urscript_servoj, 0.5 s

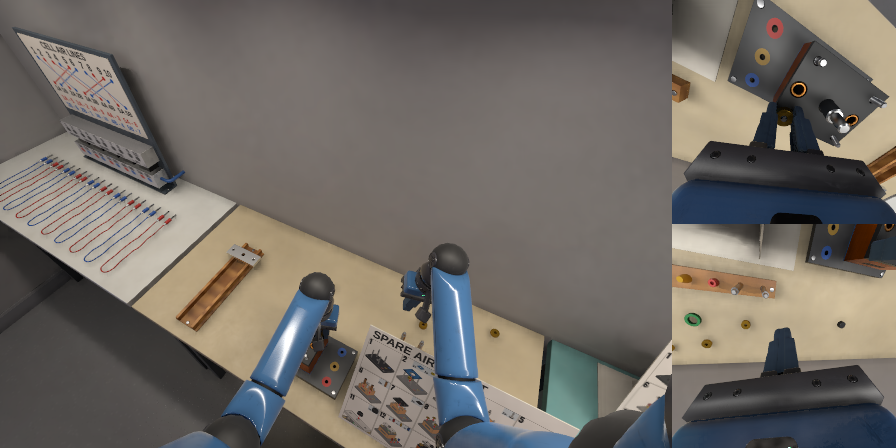R joints 10 6 107 12 -108 10, 478 -238 1018, 10 19 -98, 26 94 21, 0. L joints -30 15 80 0 -95 14, 467 -6 930, 0 0 -100, 26 96 0, 22. Torso joints 841. Base. Camera 108 -8 1765, 67 -7 -74, -11 -99 0
servoj([0.1681, 0.1008, 1.8664, 0.2121, -1.8882, 0.1775]) # right
rq_move(255) # right
servoj([-0.5194, 0.2570, 1.3994, -0.0004, -1.6603, 0.2515]) # left
rq_move(195) # left
set_torso([0.841])
set_base([0.000, 0.000, 0.0000])

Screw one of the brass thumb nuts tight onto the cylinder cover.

servoj([0.1686, 0.1015, 1.8650, 0.2123, -1.8879, 0.1770]) # right
servoj([-0.5218, 0.2573, 1.3981, -0.0032, -1.6581, -0.7890]) # left
rq_move(220) # left
